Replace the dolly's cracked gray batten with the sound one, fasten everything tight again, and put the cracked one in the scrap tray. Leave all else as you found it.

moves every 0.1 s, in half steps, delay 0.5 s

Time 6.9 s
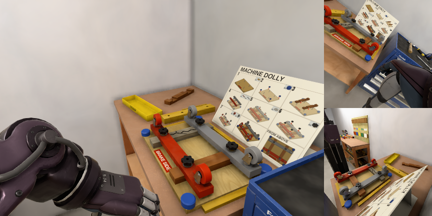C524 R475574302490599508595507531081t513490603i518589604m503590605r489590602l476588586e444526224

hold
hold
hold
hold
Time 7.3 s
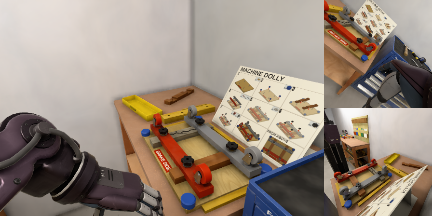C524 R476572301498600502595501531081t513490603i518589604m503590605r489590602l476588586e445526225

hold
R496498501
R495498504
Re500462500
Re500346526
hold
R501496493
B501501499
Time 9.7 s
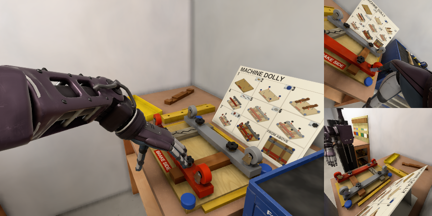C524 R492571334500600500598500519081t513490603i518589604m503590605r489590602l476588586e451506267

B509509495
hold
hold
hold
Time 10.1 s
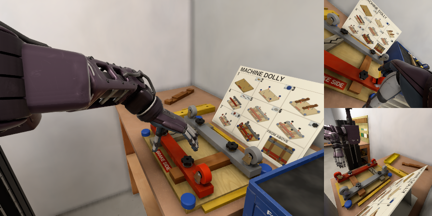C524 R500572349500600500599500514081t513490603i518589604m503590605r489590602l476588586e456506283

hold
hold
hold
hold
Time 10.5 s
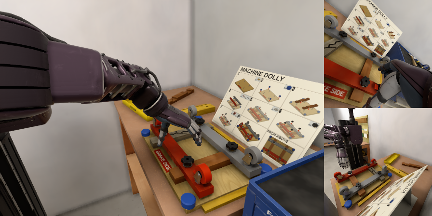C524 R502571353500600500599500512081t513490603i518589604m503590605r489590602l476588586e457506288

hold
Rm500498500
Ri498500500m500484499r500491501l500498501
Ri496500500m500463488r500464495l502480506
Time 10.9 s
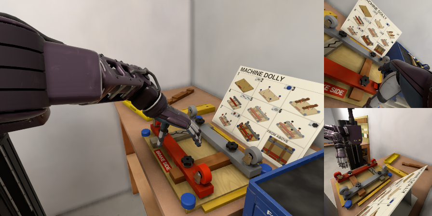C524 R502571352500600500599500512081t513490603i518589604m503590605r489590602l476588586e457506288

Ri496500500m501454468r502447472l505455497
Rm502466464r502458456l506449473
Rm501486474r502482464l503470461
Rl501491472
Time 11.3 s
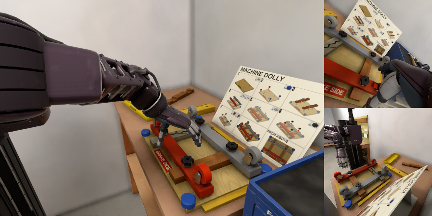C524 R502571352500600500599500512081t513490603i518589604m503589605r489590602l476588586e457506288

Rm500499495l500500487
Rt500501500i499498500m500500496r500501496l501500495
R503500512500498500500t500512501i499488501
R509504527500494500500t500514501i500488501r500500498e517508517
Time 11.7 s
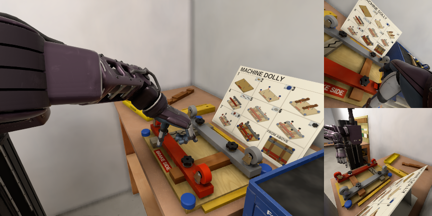C524 R502571352500600500599500512061t513490603i513588604m505538572r491534567l482534572e457506288

R518508551500490500500t500509502i500495501r500500499e532514532
R527514573500484500500t501524499i501480499m500500498r500500497l500500498e545526549
R534518592500480500500t500509500i500493500m501500500r500500499l500500499e553522569
R539520603500478500500t501522497i502479497m500500498r500500498l500501499
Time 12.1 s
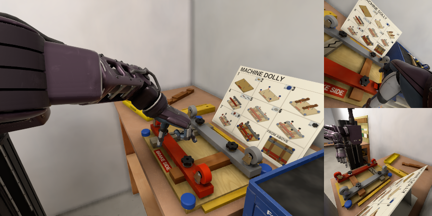C524 R502571352500600500599500512057t513491604i513585605m505537563r491534557l482532551e457506288

R541520609500478500500t499495499i499504499m500500501r500500501l500500501
R542518610501478497500t499487500i499512500
R541520609501478497500i499516500
R540518607501478497500
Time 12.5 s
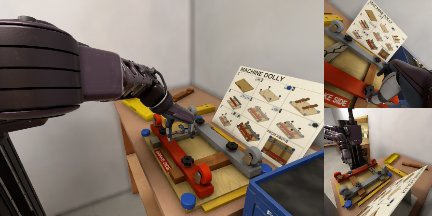C524 R506573362500600500598500520026t513512605i513566607m505537561r492534554l482533549e463508294

R539520603500480500500e526510597
R537518599502480499500
R530518581501484497500
R520518556501488497500
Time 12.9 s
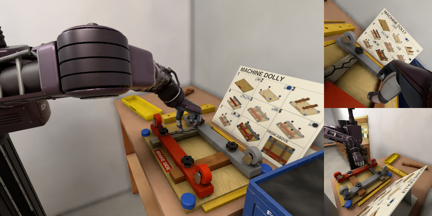C524 R513577380499600499595501532026t513513605i513567606m505537562r492534555l482533550e473510311

R512512530
R504506511500496500500
hold
hold
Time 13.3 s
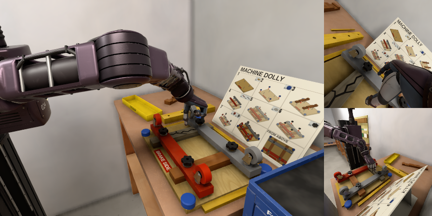C524 R521581399499600499590501544039t512504605i513575605m505537562r492534555l482533550e479513329

hold
hold
hold
hold
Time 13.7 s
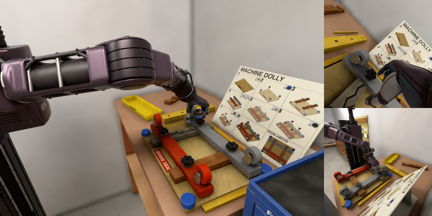C524 R525584407500600500587501550040t512504605i513575605m505537562r492534555l482533550e480516337

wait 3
R487502488
R477508475
R476516471
R483522479502500499500
R489524494
R496520506500500500500
R509512516
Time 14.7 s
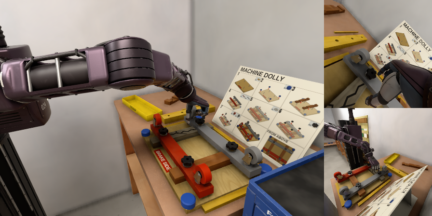C524 R524584405500600499587501550040t512504605i513575605m505537562r492534555l482533550e480516336

R521504520
R524500523e502498532
R520498529e501498534
R512498536
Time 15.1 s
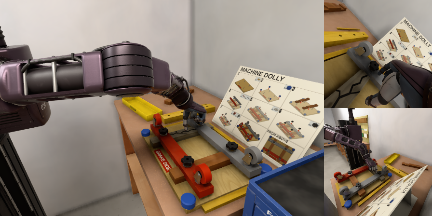C524 R521588402500600500587500550040t512504605i513575605m505537562r492534555l482533550e479517331

R504498542i501503500
R487496544
R471498540i502500500
R451498524i502498500
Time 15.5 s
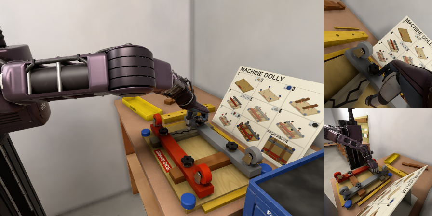C524 R525589405500600500587500549038t512504605i512572605m505537562r492534555l482533550e480519335

R441498502i502496501
R448498467i501494501
R471502438i500493501
R521502438e499494453
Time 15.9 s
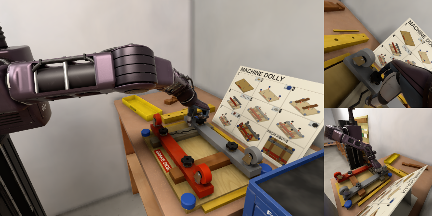C524 R525589412500600500587500549041t512504605i512578605m505537562r492534555l482533550e480519342

R564502460e499496487
R567498516i499501500
R539500564i498505499
R480498575i499504499
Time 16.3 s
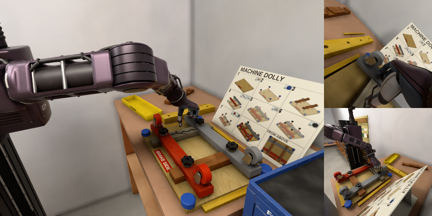C524 R517589412500600500587500550040t512504605i514577605m505537562r492534555l482533550e480518340

R433498553i501504500
R424496494i503498501
R453496441i502492501e499486438
R514498428i501493501e499492442
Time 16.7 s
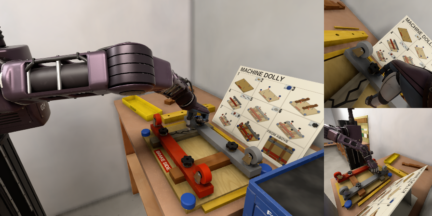C524 R525590406500600500587500549037t512504605i512571606m505537562r492534555l482533550e480518336

R562500450i499494500e499500477
R569502511i498500500e502510532
R542502563i498505500e501512568
R484500578i498505500e499500563
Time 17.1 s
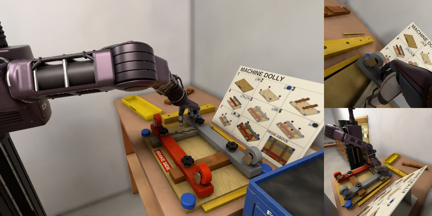C524 R516590412500600500587500550042t512504605i514580605m505537562r492534555l482533550e480518342

R433498555i501504500
R424496494
R452496439i502493501
R514498428i501494500
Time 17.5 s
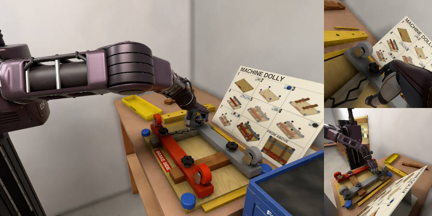C524 R525590405500600500587500550037t512504605i513569606m505537562r492534555l482533550e480518336

R562500450i499495500
R567502512i498500500
R542502563i498505500e501510568
R483500576i499505500e500498565
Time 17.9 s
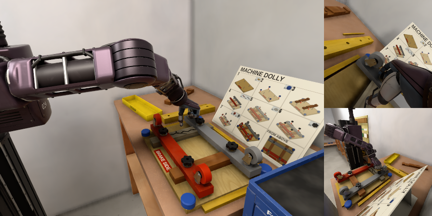C524 R516589412500600500587500550041t512504605i514579605m505537562r492534555l482533550e480517342

R433498555i502504500
R424498494i503498500
R452496439i502493501
R514498428i501494501
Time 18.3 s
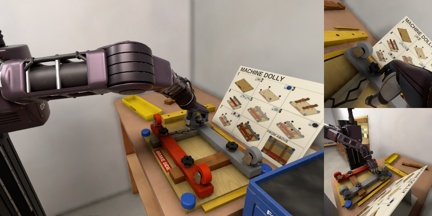C524 R524589404500600500587500550037t512504605i513569606m505537562r492534555l482533550e480517336

R562500450i499495500
R569500511i498500500e502504538
R542502563i498505499
R484500578i498505500
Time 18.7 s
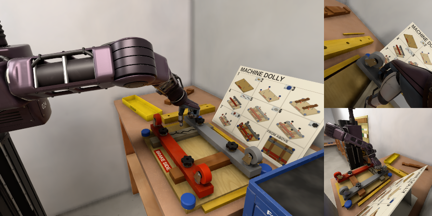C524 R516590412500600500587500550041t512504605i514578605m505537562r492534555l482533550e480516342

R434498556i501504500
R426498493i503497501
R452496439i503493501
R513498426i501494501e499490442
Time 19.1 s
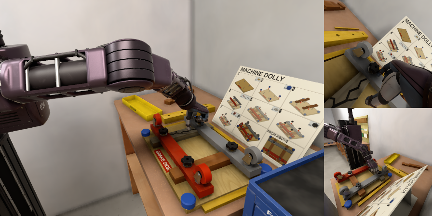C524 R524589404500600500587500550037t512504605i514569606m505537562r492534555l482533550e480517336

R562500450i499495500
R572502512i498500500
R550504562i498505499
R520500567i498505499
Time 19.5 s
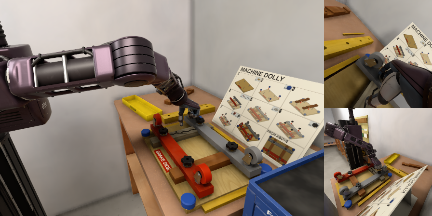C524 R517589412500600500587500550042t512504605i514579605m505537562r492534555l482533550e480516343

Ri501504500
hold
R497498499
hold
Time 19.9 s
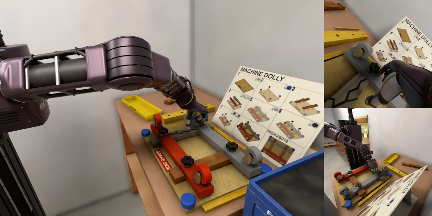C524 R524589404500600500587500550037t512504605i514569606m505537562r492534555l482533550e480516337

hold
hold
hold
hold
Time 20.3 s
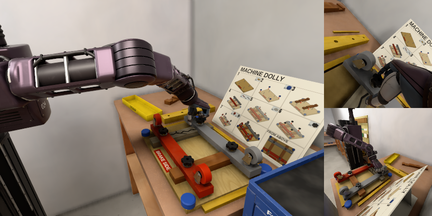C524 R527589412500600500587500550039t512504605i512575605m505537562r492534555l482533550e480517345

hold
R461498509
R427496512
R424496481e499476464
R455496441i501492501
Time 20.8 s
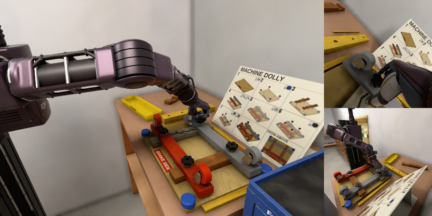C524 R527589413500600500587500550039t512504605i512575605m505537562r492534555l482533550e480517345

R513498430i500493501
R562500450i498495500e501520465
R569500511i498500500
R542502561i498505499
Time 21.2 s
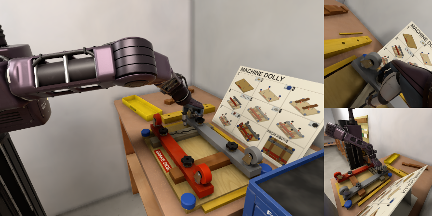C524 R519589414500600500587500550042t512504605i512581605m505537562r492534555l482533550e480516344

R483500576i499505500
R433500553i502504500
R424498494i503497501
R452496439i503492501e498484436
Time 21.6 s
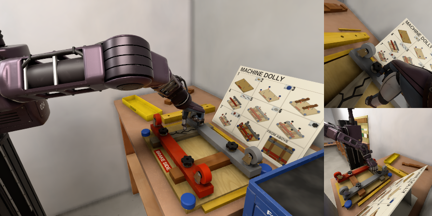C524 R520589404500600500587500550036t512504605i514568606m505537562r492534555l482533550e480515335

R514498428i501495500e497486443
R561500454
R567500516i499500500
R539500564i499504500
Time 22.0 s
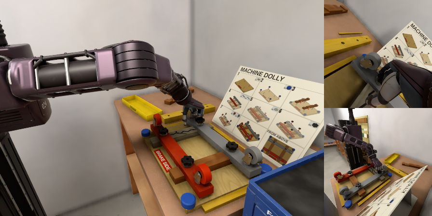C524 R522589414500600500587500549043t512504605i511582604m505537562r492534555l482533550e480518343

R480498575
R433498548
R426498487i501497501e499482470
R458498437i500495501
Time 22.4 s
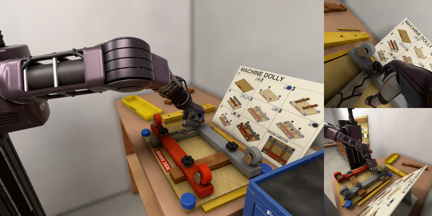C524 R523589403500600500587500550038t512504605i513571605m505537562r492534555l482533550e480516335

R515498429
R559500455
R564500515i500501499
R537500565i500503499
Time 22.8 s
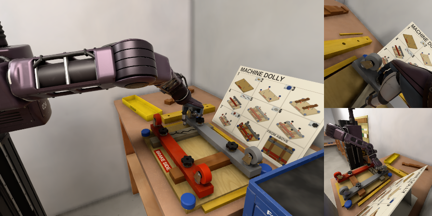C524 R519589414500600500587500550041t512504605i513577605m505537562r492534555l482533550e480517344

R480498575e499498563
R433498548
R428496486i501496501
R458498437
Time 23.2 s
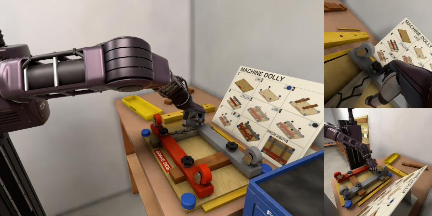C524 R523589403500600500587500550039t512504605i513573606m505537562r492534555l482533550e480515335

R515498429
R559500455
R567500516e501506536
R546500566
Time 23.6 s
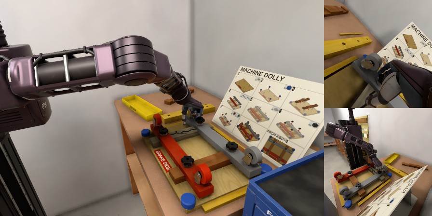C524 R519589414500600500587500550040t512504605i513577605m505537562r492534555l482533550e480516344

R526494569i500501500
R513490544i501499500
R510490513
hold
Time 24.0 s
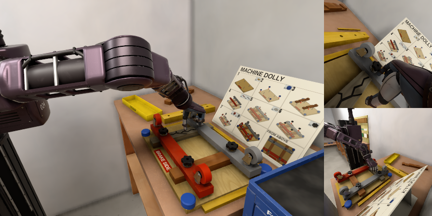C524 R523589403500600500587500550039t512504605i513573606m505537562r492534555l482533550e480515335

hold
hold
hold
hold
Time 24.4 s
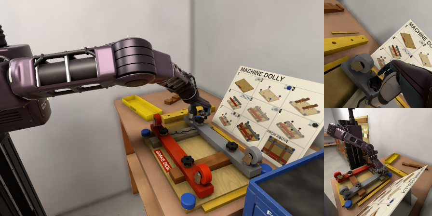C524 R528588414500600500587500550039t512504605i513574605m505537562r492534555l482533550e480517346

hold
Rt500503500i500495500
hold
Rt500503500i500495500
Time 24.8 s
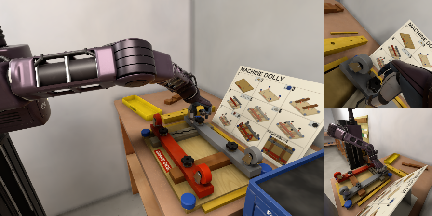C524 R529588414500600500587500550039t512504605i513574605m505537562r492534555l482533550e480517347

Rt500503500i500495500
Rt500503500i500495500
Rt500503500i500495500
Rt501503500i500495500
Rt501504500i500495500
Rt500504500i500495500
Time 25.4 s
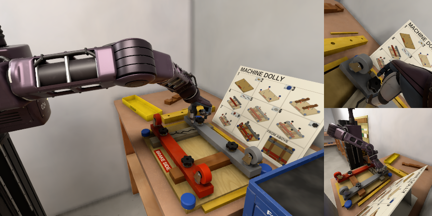C524 R529588414500600500587500550035t512506605i513570605m505537562r492534555l482533550e480517347

Rt500504500i500500499
Rt500505500i500501500
Rt500505500
Rt500505500
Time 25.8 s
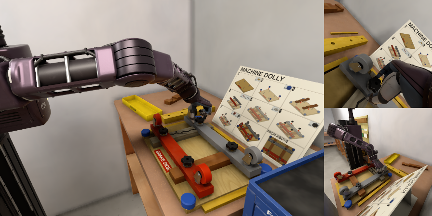C524 R529588414500600500587500550028t512510605i513564605m505537562r492534555l482533550e480517347

Rt500501500i500498500
Rt500505499i500493499
Rt500507498i501491498m500500497r500500497l501500498
R496498501500484500500t500506499i501493499
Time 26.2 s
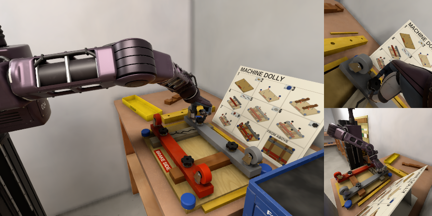C524 R529588414500600500587500550023t513515605i513563605m505537562r492534555l482533550e480517347

R496500501500456500500t500507499i500493499l501500498
R498500501500432500500i500493499m500500497r500500498l500500498
R498496501502436499500r500500498l500500498
R500490500501462497500t501508499i501491499m500500497r500500498
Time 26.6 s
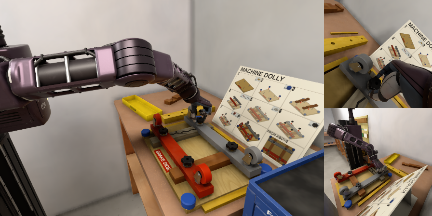C524 R529588414500600500587500550020t513517605i513563606m505537562r492534555l482533550e480517347

R498488501t501510498i502490498m500500497r500500498l500501498
Rr500501498
R496496501i501491498m500500498l500501498
Rt500507499i500494499r500501499l500501499
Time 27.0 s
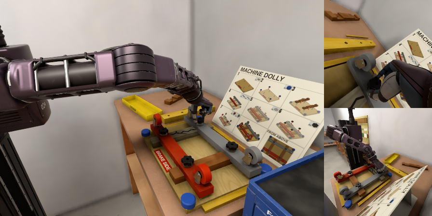C524 R529588414499600500569501572020t513517604i512562605m505537558r492534552l482533547e480519344

Rr500501499
R496498501t500506499m500500501
R491486499500506500500r500501500l500500501
R482474498500514500500e498462494
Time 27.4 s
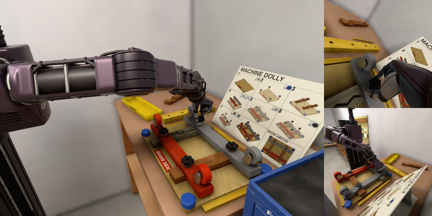C524 R529586414500600500561499579019t513518604i513562605m505537555r492534549l482534545e480521342

R458472493498524501500
R432480491498534501500e494448481
R415490497498540501500t501508499i501492499e496468484
R412494511500544500500t501510498i501491498l500500499e498488501
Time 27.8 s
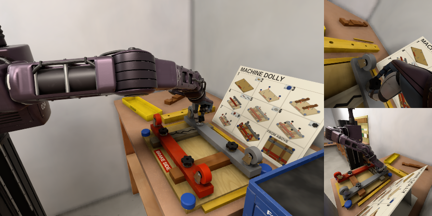C524 R529586414500600500561500579020t513517605i513562605m505537554r492535548l482535544e480521342

R423496539502544499500t501511498i501489498m500501499r500500499e499496535
R434502561502544499500t501512498i501488498e498504570
R452518569500536500500t501514497i502487498m500501498l500501499e496516581
R469540558500528500500i502486497r499501499e494530578
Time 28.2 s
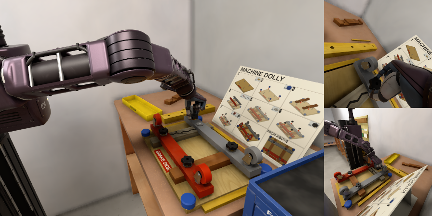C524 R520582412500600499573500568020t513517605i513562605m505537555r492536549l482534545e480513340

R484564535e497544551
R493576514e498548529
R496568501
R497550499500500500500
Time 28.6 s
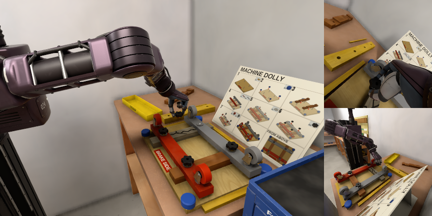C524 R508582418501600500588500548019t513518605i512562605m505538554r492536548l481534544e479512344

R498524501
hold
hold
hold
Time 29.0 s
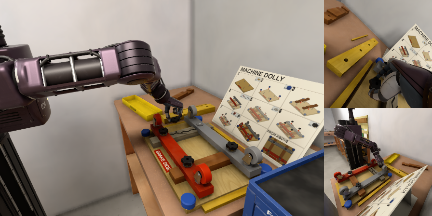C524 R504594426500600500593500537019t513518605i513561605m505538553r491536547l481535543e479519356

R498498501t501507499i501493499
Rt500501500i500500501
R498496501t500498500i500502500
R498492501t500496500i500503500
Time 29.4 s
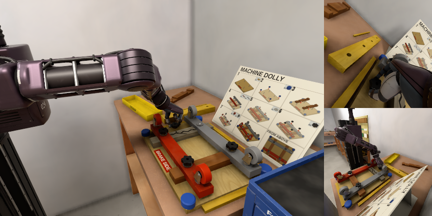C524 R504599426500600500593500536019t513518605i513561605m505538553r491536547l481535543e478523357

R498478501t500489500i500510500m500499502r500500501l500500501
R498460501500498500500t500487500i500512500m500499505r500498505l501497503
R499436498500496500500t500491500i500508500r500499503l500499503
R501422491500494500500m500500505r500498505l501499504e500446474
R508430471500492500500m500500505e502448461
R513452447500492500500l501499502
